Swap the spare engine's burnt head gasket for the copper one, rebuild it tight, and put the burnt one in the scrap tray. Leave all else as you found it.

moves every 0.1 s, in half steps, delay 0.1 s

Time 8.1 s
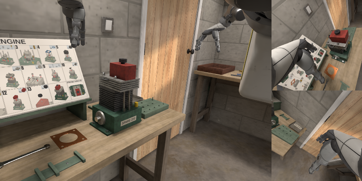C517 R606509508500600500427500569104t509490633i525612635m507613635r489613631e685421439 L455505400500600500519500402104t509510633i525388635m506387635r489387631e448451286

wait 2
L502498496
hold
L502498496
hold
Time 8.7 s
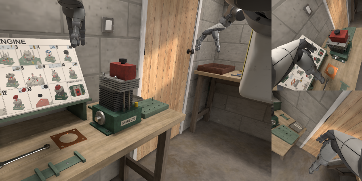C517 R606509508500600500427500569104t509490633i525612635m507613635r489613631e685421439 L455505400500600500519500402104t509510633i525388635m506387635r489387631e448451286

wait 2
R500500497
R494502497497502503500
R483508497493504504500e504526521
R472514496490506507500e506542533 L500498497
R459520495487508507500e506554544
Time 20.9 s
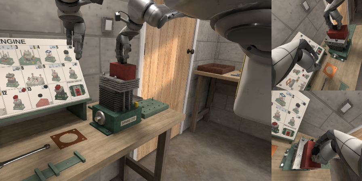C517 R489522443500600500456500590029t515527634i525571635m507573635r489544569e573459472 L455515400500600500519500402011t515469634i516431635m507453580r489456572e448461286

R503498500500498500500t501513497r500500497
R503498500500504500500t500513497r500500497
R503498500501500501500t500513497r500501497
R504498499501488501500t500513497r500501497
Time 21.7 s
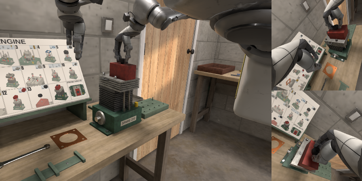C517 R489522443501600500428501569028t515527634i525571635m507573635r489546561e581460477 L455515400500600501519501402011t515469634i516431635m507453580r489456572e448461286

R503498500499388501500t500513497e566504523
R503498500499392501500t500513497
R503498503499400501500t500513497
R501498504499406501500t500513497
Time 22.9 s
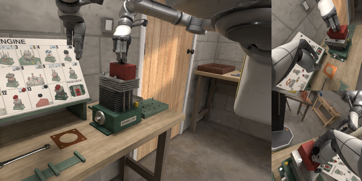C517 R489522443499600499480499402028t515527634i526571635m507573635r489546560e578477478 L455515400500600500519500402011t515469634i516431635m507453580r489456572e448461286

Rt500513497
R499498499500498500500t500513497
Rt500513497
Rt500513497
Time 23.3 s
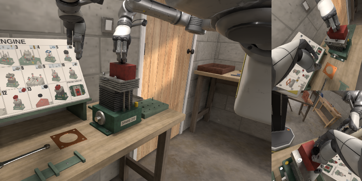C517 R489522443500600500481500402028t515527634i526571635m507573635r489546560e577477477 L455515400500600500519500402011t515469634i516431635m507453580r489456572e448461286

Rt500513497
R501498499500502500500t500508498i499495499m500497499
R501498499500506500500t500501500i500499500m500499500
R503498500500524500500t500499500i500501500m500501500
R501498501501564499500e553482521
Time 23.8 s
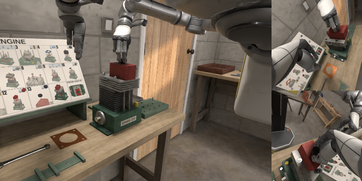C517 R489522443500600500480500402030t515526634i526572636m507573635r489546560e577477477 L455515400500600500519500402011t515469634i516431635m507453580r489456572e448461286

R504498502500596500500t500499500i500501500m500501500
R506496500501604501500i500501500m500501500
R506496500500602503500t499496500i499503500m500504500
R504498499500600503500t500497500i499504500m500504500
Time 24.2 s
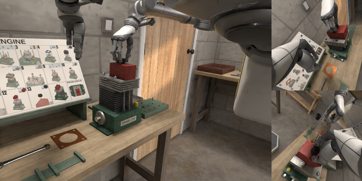C517 R489523444501600501429502430033t514525634i526575636m507575635r489546560e590471482 L455515400500600500519500402011t515469634i516431635m507453580r489456572e448461286

R503500497497598503500i499503499
R502498496500602503500i500501499
R503498497501610501500i500502500r500498505
R502498496501612501500m500501500
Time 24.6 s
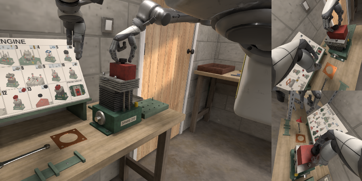C517 R490522444501600500400501495040t514523634i525578635m507579635r489546560e595466483 L455515400500600500519500402011t515469634i516431635m507453580r489456572e448461286

R500498497501612501500r500499506
R500498497501614501500r500499506
R501498499503610500500i500499500m499499500r500499506
R501498499504574499500t501504500i500495500m499496500
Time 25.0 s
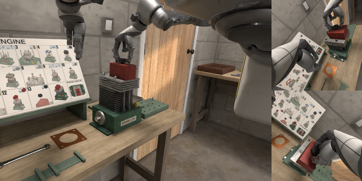C517 R490522444500600498428501569041t514522634i525580635m507580635r489544568e582468479 L455515400500600500519500402011t515469634i516431635m507453580r489456572e448461286

R501496499504526499500i500495500m500495500
R504496499501504499500i500495500m500496500
R506498500501504499500t500498500i500495500m500496500
Ri500495500m500496500
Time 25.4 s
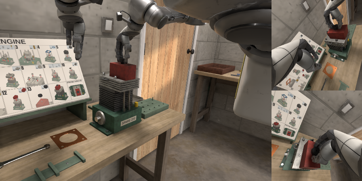C517 R489522443500600499453500588033t514525634i525575636m507575635r489543571e574467475 L455515400500600500519500402011t515469634i516431635m507453580r489456572e448461286

R501498499500494500500i500500499m500496500
R503498500500458500500t500501500i500498499m500499500e538498519
R504500499500416500500t500507499i500495499m500498499r500500498
R506498500500394500500t501513498i499493499m500495498r500500497
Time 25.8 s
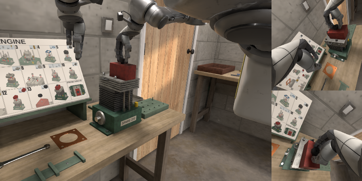C517 R489522444500600500444500583033t514523634i526573635m507572635r489543571e576467476 L454515400500600500519500402011t515469634i516431635m507453580r489456572e448461286

R506498500499388501500t501513498i499492499m500494498r500500497e585512535
R506498500497386503500t501512498i498491498m500493498r500500497
R504498499497386503500t500511498i499490498r500500497
R504498502499392501500t500511497r500500497
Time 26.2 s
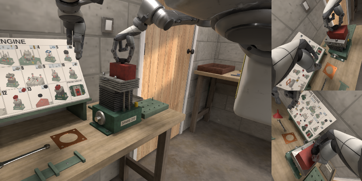C517 R489522443501600501402501519028t515528634i526572636m506572635r489544568e593468482 L455515400500600500519500402011t515469634i516431635m507453580r489456572e448461286

R504498502499398501500t500511497r500500497
R504498502499402501500t500511497r500501497e476532498
R503498500499398501500t500511497i498490497r500501497
R504500502497392500500t500511497
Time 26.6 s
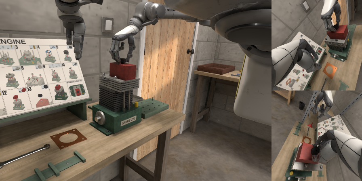C517 R489522444500600501416501446027t515528634i527572636m507572635r489544564e594469483 L455515399500600501519501402011t515469634i516431635m507453580r489456572e448461286

R503498500499388499500t500511497r500501498
R504498499499410499500t500506499i499495499m500496499r500501499
R504498499499456499500t500501500i500499500m500499500r500500501
R504498502500512497500t500499500i500501500m500501500
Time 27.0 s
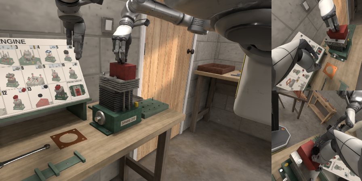C517 R489522443499600500474500403028t515527633i526572636m506571635r489545561e579477478 L454515400500600500519500402011t515469634i516431635m507453580r489456572e448461286

R506498503501564499500m500501500
R506498503501596499500i500501500m500501500e573472527
R504498502500606500500t500499500m500501500
R503498500500604503500t499496500i500504500m500503499
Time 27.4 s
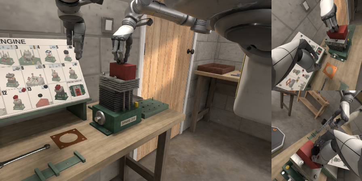C517 R489522444501600501443501418032t515526634i527574636m507574636r489545562e587475481 L455515400500600500519500402011t515469634i516431635m507453580r489456572e448461286

R504498499500600503500t499495500i499507499m500506499r500499504
R504498496500598503500m500505499r500499506e520500506
R503498494500602503500t500499501i499502500m500502500r500499506
R503498497500608503500r500500504
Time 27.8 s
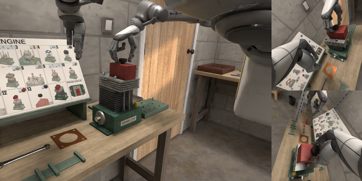C517 R490522444502600500402502478042t514522634i526581635m507580635r489544566e596469483 L455515400500600500519500402011t515469634i516431635m507453580r489456572e448461286

R500500497501612501500r500500503
R499498499503614503500i500499500
R500498497503614500500e406494462
R501498499503608500500t500503500i500498500m500499500
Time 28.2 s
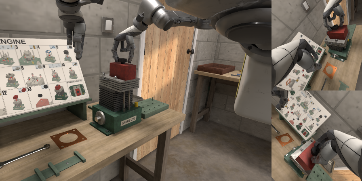C517 R490522444500600499417501555042t514522634i526580636m507580635r489544571e586471481 L455515400500600500519500402011t515469634i516431635m507453580r489456572e448461286

R503496497504568499500t501506500i500495500m500495500
R503496497504522499500t501506500i500494500
R503498500501504499500t501505500i500494500m500495500
R504498502500504500500t500500499i500494500m500495500
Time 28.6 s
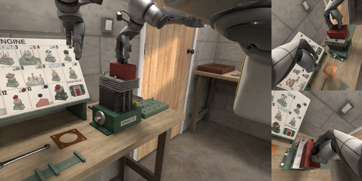C517 R489522443500600500453500588033t515527635i526575636m507576635r489544571e574470475 L454515399500600500519500402011t515469634i516431635m507453580r489456572e448461286

R503498500500502500500i500499500m500495500
R503498500501490499500t501504499i499498499m500500499
R503498500500454500500t501511499i499496499m500498499r500500499e536500518
R504498499500414500500t501514498i499494499m500497499r500500497
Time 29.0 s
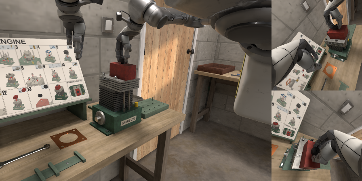C517 R489522444500600500452500588031t515526634i526573636m506573635r489544571e574470475 L454515400500600500519500402011t515469634i516431635m507453580r489456572e448461286

R507498502499392501500t501513498m500496499
R506500503499388501500t501513497i499494498m500494498r500500497e588508535
R503500503499388501500t501514497i499492498m500493498r500500497
R503500503499388501500t501514496m500493497r500500497
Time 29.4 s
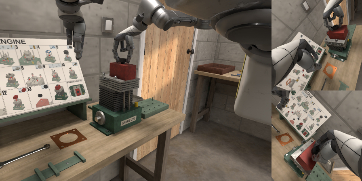C517 R489522443501600500407501536028t515529634i525572636m507574635r489544568e589471482 L455515400500600501519501402011t515469634i516431635m507453580r489456572e448461286

R503498503497392503500t501514496r500500497
R503498503497398503500t501514496r500501497
R501500504499400501500t501514496r500501497
R500498503499398501500t501514497r500501497
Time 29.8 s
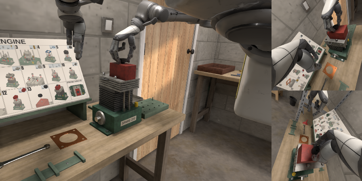C517 R490522443501600501408501460028t515529634i526572636m507574635r489544564e595469483 L455515400500600500519501402011t515469634i516431635m507453580r489456572e448461286

R501498501497394500500t501514497r500501498
R501498501499388499500t501514497
R501498499499412499500t500507498i499496499m500496499
R501498499499460499500t500499500i500499500m500499500r500499501
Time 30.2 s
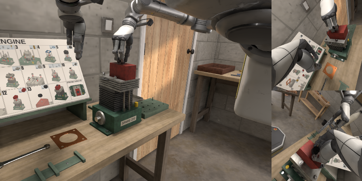C517 R490522444500600501462500407028t515530634i526573636m507574635r489546561e582476480 L455515400500600500519500402011t515469634i516431635m507453580r489456572e448461286

R501498499500518500500t500499500i500501500m500501500e508490503
R503498500501570499500
R504498502500600500500t500500499i500501500m500501500
R504498502499606501500t500499500m500501500
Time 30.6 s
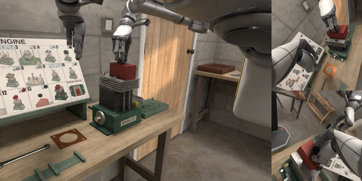C517 R489522444501600501457501409031t515527634i526575636m507575635r489545562e583475480 L455515400500600500519500402011t515469634i516431635m507453580r489456572e448461286

R504498499500602503500t499495500i500504500m500505500
R504496496500600503500t499495500i499506499m500505500r500499504
R503496494498592504500i499505499r500499506e518510508
R502498496498558504500i500502499m500500501r500499506
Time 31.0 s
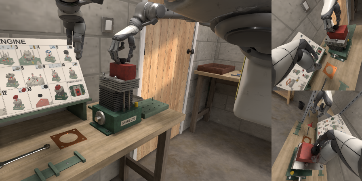C517 R489522444501600501407502463039t514523634i526579636m507580635r489544563e595466483 L455515400500600500519500402011t515469634i516431635m507453580r489456572e448461286

Ri500499500m500499500r500500505
R503500500
Rr500500502
hold
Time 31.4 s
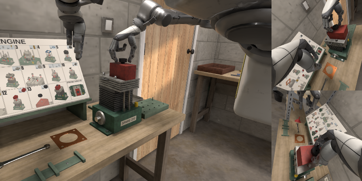C517 R489522444500600500401500488041t514522634i525580635m507579635r489543570e596469484 L455515400500600500519500402011t515469634i516431635m507453580r489456572e448461286

R503498500500502500500r500500501
R503500500500526500500
R504500499500568500500
R503498497500600500500
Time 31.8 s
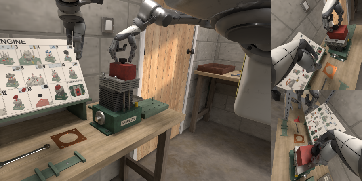C517 R489522444500600500400500495041t514522634i525580635m507579635r489543571e596470484 L455515400500600500519500402011t515469634i516431635m507453580r489456572e448461286

R500498497500610500500
R500498497501612499500
R500498497501612499500e399492455
R500496497504586499500t500503500i500497500m500497500
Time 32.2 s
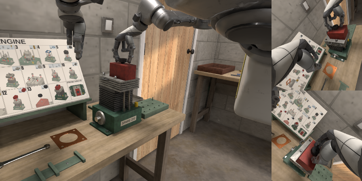C517 R490522444500600498424501565041t514522634i525580635m507579635r489543571e584471480 L455515400500600500519500402011t515469634i516431635m507453580r489456572e448461286

Rt501504500i500496500m500495500
Ri500496500
R507498502500504500500t501503500i500496500m500495500
R504498502500504500500t500499500i500496500m500495500
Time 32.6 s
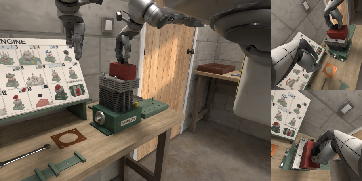C517 R489522443500600500453500588034t514525634i525576635m507575635r489543571e574470475 L454515400500600500519500402011t515469634i516431635m507453580r489456572e448461286

R501500499500498500500t500498500i500496500m500495500
R501500499500470500500i500495500m500501500
R504500499500428500500t500501500i500499500m500499500e557506528
R504498499500398500500t500507499i500498499m500496498r500500499
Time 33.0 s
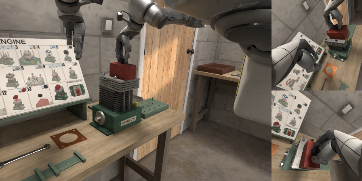C517 R489522444500600500448500585032t514524634i526572636m507572636r489543571e575470476 L454515400500600500519500402011t515469634i516431635m507453580r489456572e448461286

R506496500499388501500t501512498i499495498m500493498r500500497
R504498499499386501500t501514497i499493498m500493497e580506529
R504498499499386501500t500511497i499492498r500500497
R504496499497390503500t500511497i499491498m500492497r500500497
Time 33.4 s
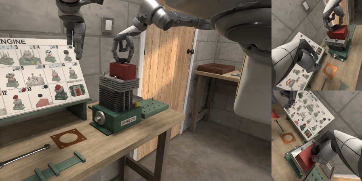C517 R489523444502600501403501524028t515528634i526573635m507571635r489543569e591471482 L455515400500600500519500402011t515469634i516431635m507453580r489456572e448461286

R504496502497398503500t500511498r500500497
R504496502499400501500t500511498r500500497
R503496500499398501500t500511498r500501497
R504498499497394500500t500511498r500501497
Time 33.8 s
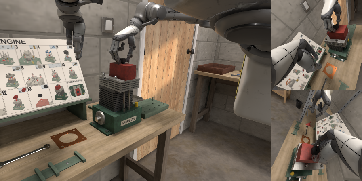C517 R489522444500600501418501442028t515528634i526573635m507572635r489544565e592471483 L455515399500600501519501402011t515469634i516431635m507453580r489456572e448461286

R504498499497390500500t500511498r500501497
R504496499499398499500t500508498i499494498m500494498r500500499
R504496499499440499500t500502500i500498500m500498500r500500501
R506496500499494499500t500499500i500501500m500501500e489496494
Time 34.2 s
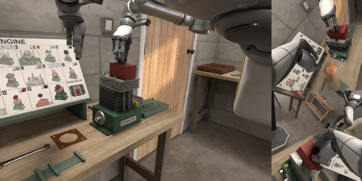C517 R489522444499600500471500404028t515528634i526573635m507572635r489545562e580477479 L454515400500600500519500402011t515469634i516431635m507453580r489456572e448461286

R507496502500552500500
R507498502501590499500t500499500i500501500
R504498502500604500500i500501500m500500499
R503498500499606501500t500497500i500503500m500502500
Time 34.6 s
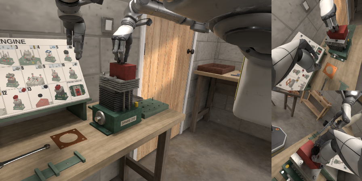C517 R489522444501600501447501415032t515527634i526575636m507575636r489545563e586474481 L455515400500600501519501402011t515469634i516431635m507453580r489456572e448461286

R503498500500602503500t499496500i499506500m500505499r500499503
R504498496500598503500r500499506
R503498494500600503500i499502500m500503500r500499506e503506503
R502498496500608503500r500500504
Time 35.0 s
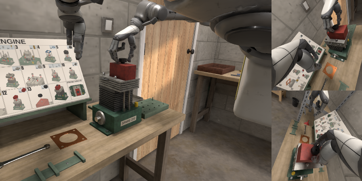C517 R490522444502600500404502473041t514523634i526580636m507579635r489544566e596467483 L455515400500600500519500402011t515469634i516431635m507453580r489456572e448461286

R500498497500612503500i500499500r500500502
R500498497503612503500r500500502
R500498497501612501500
R502498496503614500500i500499500e404488456
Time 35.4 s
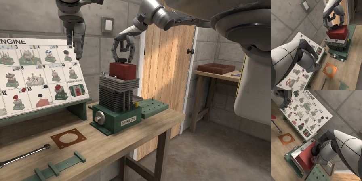C517 R490522444500600499413501550041t514522634i525580636m507580635r489543571e588469481 L455515400500600500519500402011t515469634i516431635m507453580r489456572e448461286

R503496497503582500500t501504500i500495500m500496500
R501496499i500494500m500495500
R503498500t501504500i500494500m500495500
R504498502501504499500t501504500i500494500m500495500
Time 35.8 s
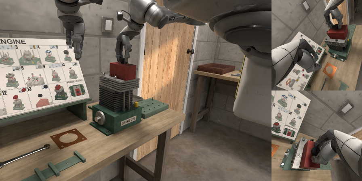C517 R489522443499600499453500588035t514525634i525575636m507577635r489543571e575467475 L454515399500600501519500402011t515469634i516431635m507453580r489456572e448461286

Rt500499500i500494500m500495500
R501498499501498499500i500499499m500495500
R503500497500466500500t500504499i499496499m500499499
R504500499500424500500t501511498i499494498m500498498r500500498
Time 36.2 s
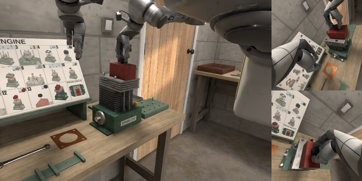C517 R489522444500600500454500589031t514525634i526572636m507572636r489543571e574467474 L455515400500600500519500402011t515469634i516431635m507453580r489456572e448461286

R506498500499396501500t501515497i499491498m499494497r500500497e584512539
R506498500499388501500t501514497m499492498r500500497
R506498500499386501500t501514497r500500497
R504498502499388501500t501513497i499491498r500500497
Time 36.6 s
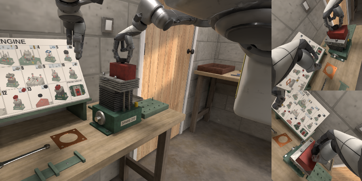C517 R489522443501600500409501542028t515528634i526571636m506573635r489543569e588469481 L455515400500600501519501402011t515469634i516431635m507453580r489456572e448461286

R504498502497392503500t500513497r500500497
R506498503497398503500t500513497r500500497
R503498503499400501500t500513497r500501497e480518497
R503498503499398501500t500512497r500501497e455552493
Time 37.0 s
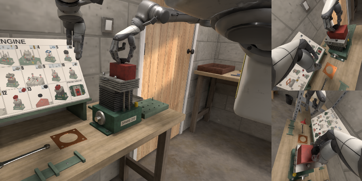C517 R489522443501600501406501465028t515528634i526571636m506573635r489543565e596468483 L455515399500600500519500402011t515469634i516431635m507453580r489456572e448461286

R503498503497394500500t500513497
R503500503499390499500t500513497r500501498
R503498500499402499500t500508498i499494498m500495498r500501499
R503498500499446499500t500502500i500498500m500499500r500500501
